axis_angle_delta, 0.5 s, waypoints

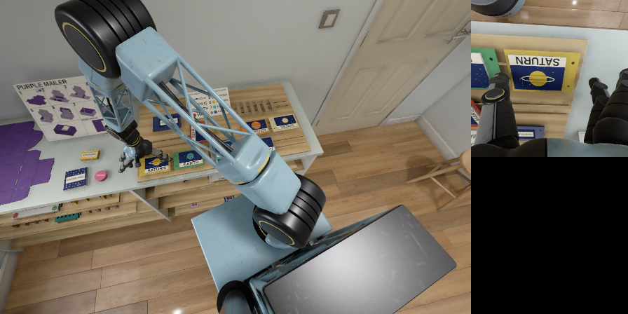R 602 348 58, 1 0 -100, 25 97 1, 152, tips 0 -93 176, 30 125 157, 0 91 178, -30 125 156. Camera -1 175 939, 44 -21 -87, -44 -90 0

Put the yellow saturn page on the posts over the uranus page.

position: 0.1 0.4 -1.9; rotation: 0.00 0.11 -0.99 0.1; gripper: 15.2; thumb: 0.0 0.0 0.0; index: 0.0 0.0 0.0; middle: 0.0 0.0 0.0; ring: 0.0 0.0 0.0
